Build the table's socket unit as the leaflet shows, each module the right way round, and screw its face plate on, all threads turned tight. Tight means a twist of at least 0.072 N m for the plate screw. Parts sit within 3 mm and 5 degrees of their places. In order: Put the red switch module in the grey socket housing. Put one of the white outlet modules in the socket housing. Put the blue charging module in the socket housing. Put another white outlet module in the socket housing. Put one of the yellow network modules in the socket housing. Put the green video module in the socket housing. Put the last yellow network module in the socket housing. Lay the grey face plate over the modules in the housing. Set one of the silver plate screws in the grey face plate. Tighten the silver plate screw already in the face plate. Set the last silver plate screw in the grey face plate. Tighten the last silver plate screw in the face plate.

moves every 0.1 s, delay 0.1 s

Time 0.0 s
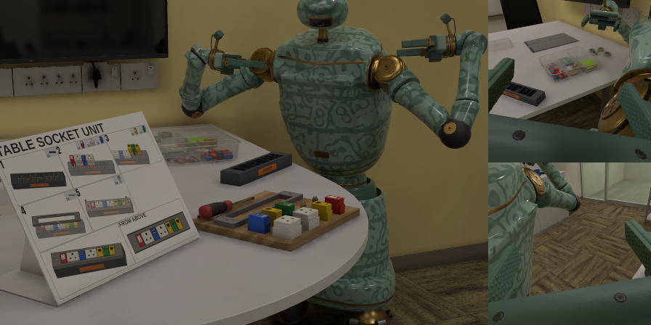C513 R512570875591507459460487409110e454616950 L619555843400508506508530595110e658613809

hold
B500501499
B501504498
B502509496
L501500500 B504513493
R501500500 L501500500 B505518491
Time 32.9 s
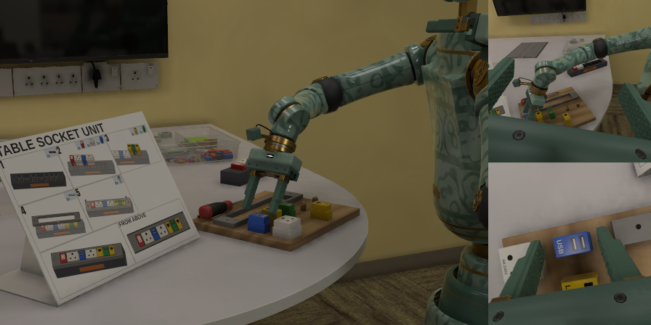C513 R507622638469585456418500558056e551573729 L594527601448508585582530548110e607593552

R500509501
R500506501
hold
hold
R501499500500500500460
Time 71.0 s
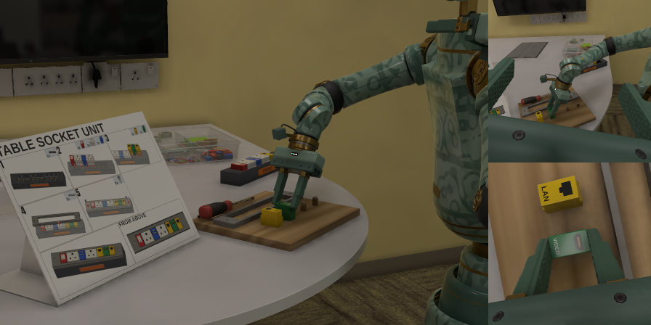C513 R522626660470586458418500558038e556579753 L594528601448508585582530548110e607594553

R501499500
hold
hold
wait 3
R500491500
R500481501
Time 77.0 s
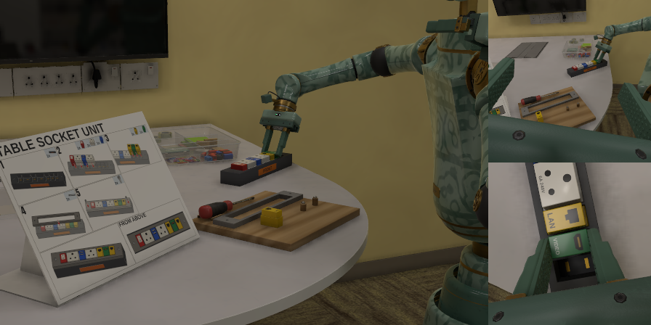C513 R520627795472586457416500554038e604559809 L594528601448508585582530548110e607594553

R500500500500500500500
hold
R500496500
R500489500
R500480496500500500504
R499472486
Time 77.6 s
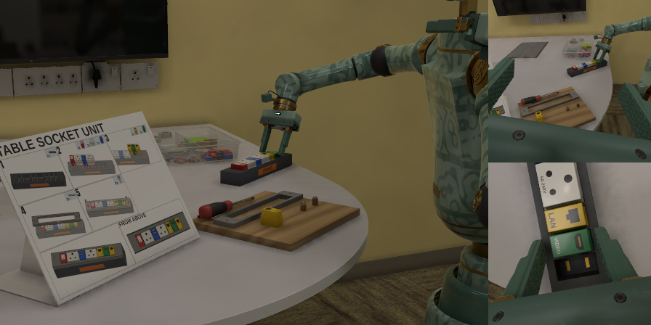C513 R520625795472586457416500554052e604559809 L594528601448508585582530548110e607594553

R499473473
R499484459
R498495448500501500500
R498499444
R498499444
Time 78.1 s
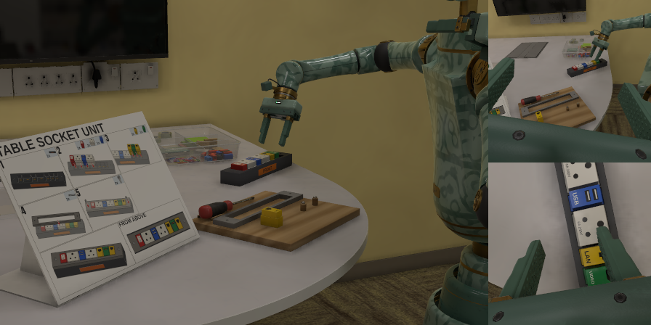C513 R519616779472586457416500554056e605557810 L594527601448508585582530548110e607594553

R499499444
R498499444499500501500
R498499444499501501500e480506492
R499499444
R499499444
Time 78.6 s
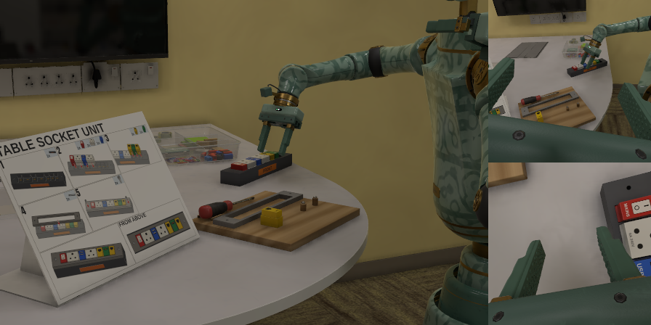C513 R518616750471586457416500555056e597560807 L594528601448508585582530548110e607594552

R499500444
R498500444499501500500
R498499444
R499499444
R499499444
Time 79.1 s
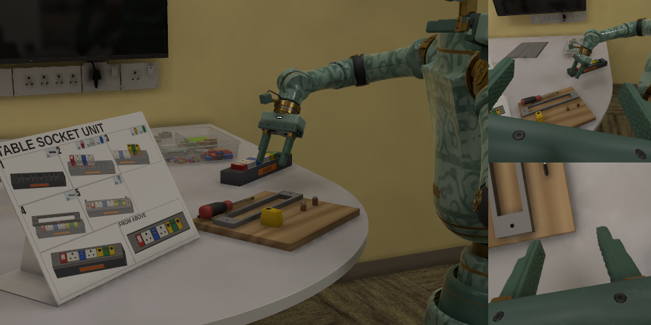C513 R517616720471586457417500556056e582566797 L594527601448508585582530548110e607593552

R499499445
R499499445499501500500
R499500444
R499500444500501501500
R499499444e474501456
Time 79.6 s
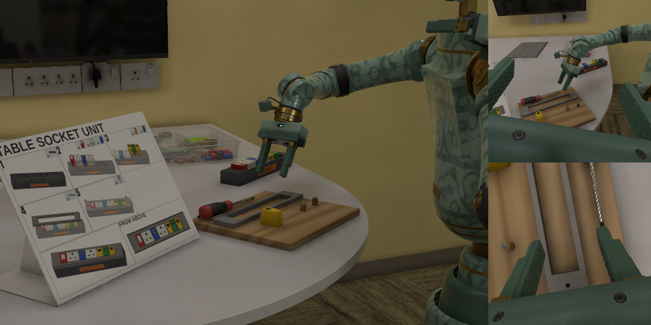C513 R516616691471585457418501557056e565571779 L594527601448508585582530548110e607594552

R499499445
R499499445499501500500
R499500447
R499500451
R499502460
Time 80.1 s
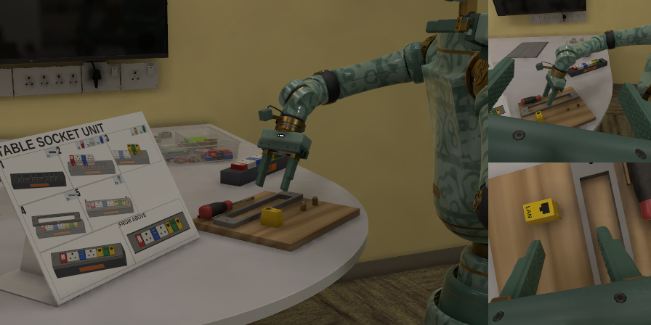C513 R515616661470585457418501558056e553572754 L594528601448508585582530548110e607593552

R500506473
R500508485
R500505494
hold
hold
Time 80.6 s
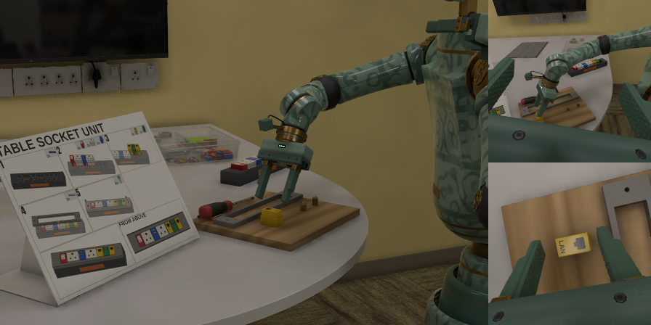C513 R515618648470585457418500558056e552573741 L594528601448508585582530548110e607594552

R500505501
R500510501
R501512501
R501511501
R500510501
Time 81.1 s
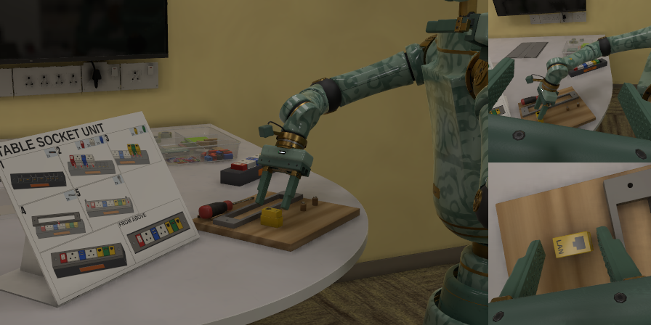C513 R515622648470585457418501558056e552575741 L594528601448508585582530548110e607594552

R500508501
R501505500
hold
hold
R500499500500500500460
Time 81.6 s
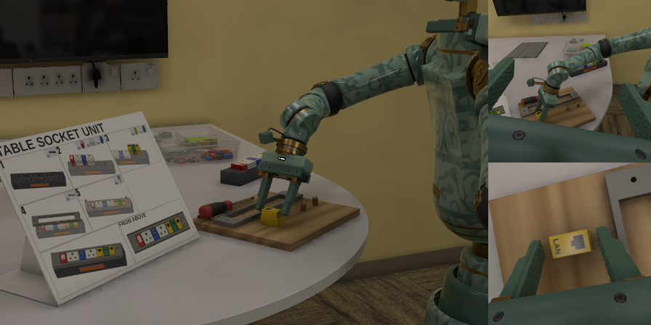C513 R515625648470585457418500558056e553578741 L594528601448508585582530548110e607594552

R500499500500500500460
R500499500500500500460
R501500501500500500490
R501500501500500501490
R500500500500500501490
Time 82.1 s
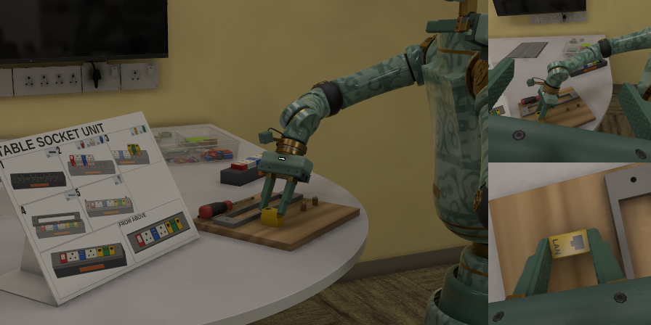C513 R515625648470585457418500558038e553577741 L594528601448508585582530548110e607594552

R500499500
hold
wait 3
R500491500
R500480501
R501467504
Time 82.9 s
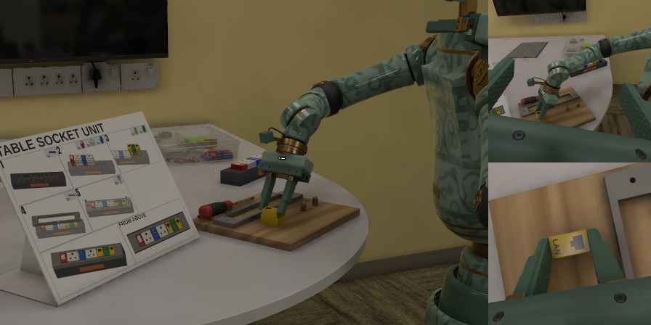C513 R515624648469585457418500558038e553577741 L594528601448508585582530548110e607594552

R501460510
R502470528500499499500
R502487547
R503497556
R503500558
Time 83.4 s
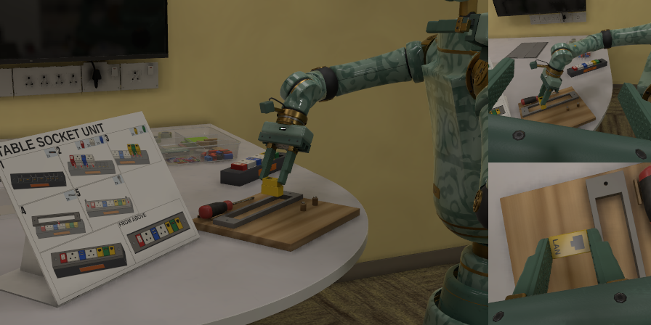C513 R515610660470585457418500557038e552569753 L594528600448508585582530548110e607594552

R503501558501499500500
R503501558
R503501558
R504502558
R504502558
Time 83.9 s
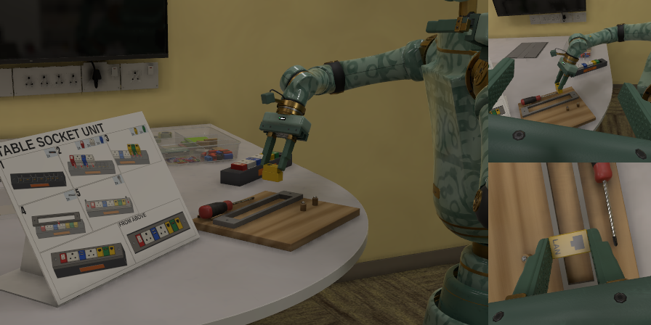C513 R517610690470585457418500557038e564568779 L594528601448508585582530548110e607594552

R503501558500499500500
R503501558
R503500558
R504500558
R504501558501499499500
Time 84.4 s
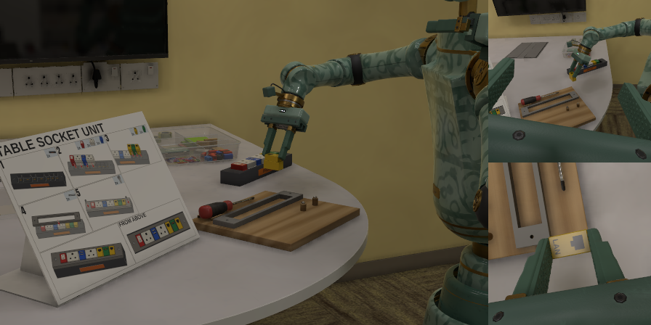C513 R519610720470585456417500556038e583564798 L594527601448508585582530548110e607594552

R503501557
R503501557500499500500
R503500557
R503500558
R503500557
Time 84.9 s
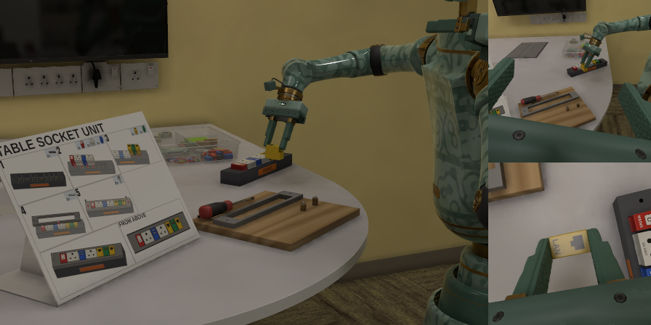C513 R520611750471585456416500555038e600558808 L594527601448508585582530548110e607594552

R503500557
R504501557501499499500
R504501557
R503500556
R503501553
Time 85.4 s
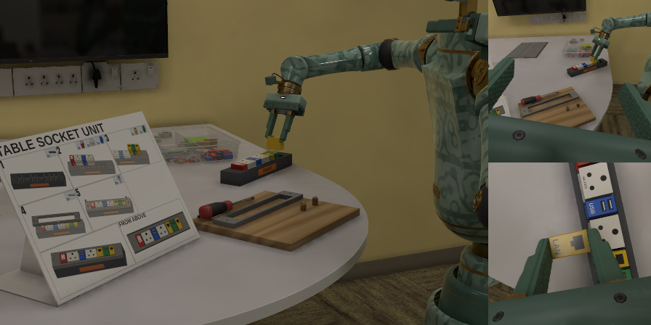C513 R522611780472585455416500554038e609555811 L594527601448508585582530548110e607594552

R503506543
R503512531
R502516518
R500517508
R500511502500500500500
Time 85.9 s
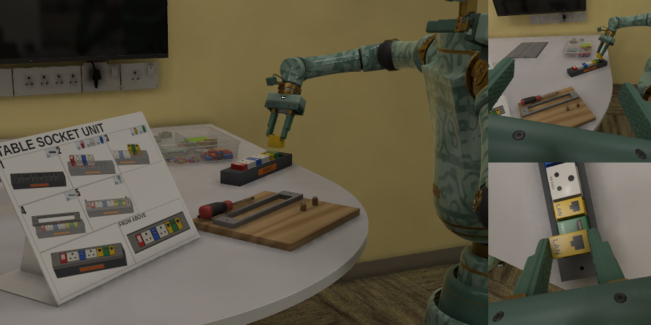C513 R523615800472585456416500554038e609556811 L594527601448508585582530548110e607594552

hold
hold
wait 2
R500500500
R500501500
R500503500
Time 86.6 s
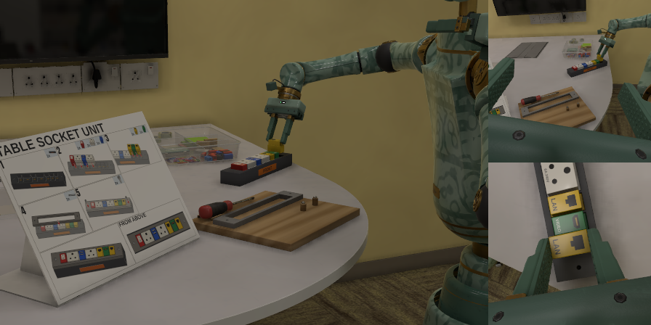C513 R523618801472585456416500554038e608557811 L594527601448508585582530548110e607594552

R500505501
R500505501
R501505500
R501505499
R501506499
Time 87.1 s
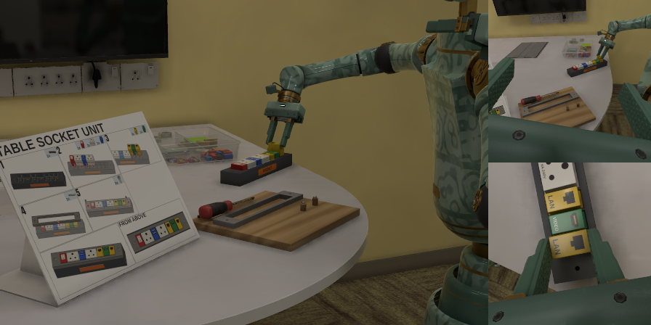C513 R523621801472585455416500554038e607558810 L594527601448508585582530548110e607594552

R500506500
R500506500
R501505500
R501505500
R501505500
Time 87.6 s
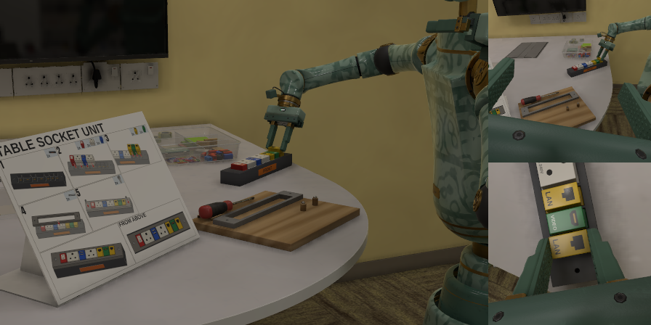C513 R523624801472585456416500554038e607559810 L594528601448508585582530548110e607594552

R500506500
R500506500
hold
hold
hold
R500500500
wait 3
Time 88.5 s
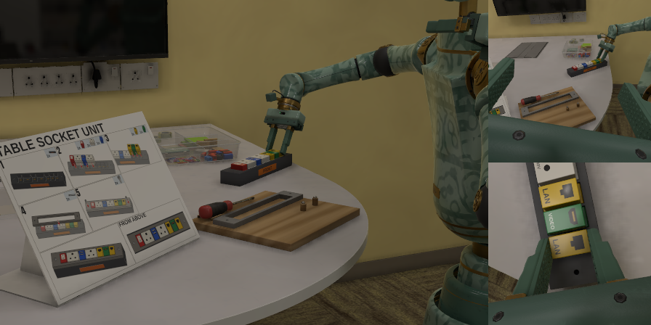C513 R523626801472585455416500554038e606560810 L594527601448508585582530548110e607594552

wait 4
R500500500500500500514
hold
R500499500
R501493500
R501485499500500500520
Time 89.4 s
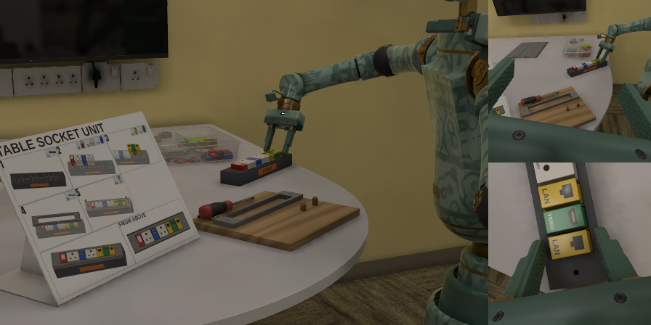C513 R523626801472585455416501554052e606560810 L594527601448508585582530548110e607594552

R499478489
R497475476
R496482461
R495492450
R494499444500501500500
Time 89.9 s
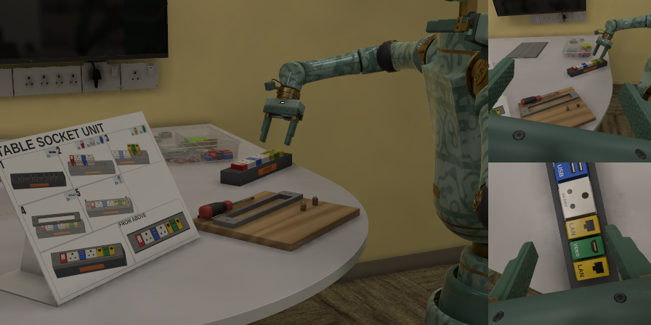C513 R522617789472585456416500554072e608556811 L594527601448508585582530548110e607594552

R494500444
R494499444
R494499444
R494500444500501501500
R494500444
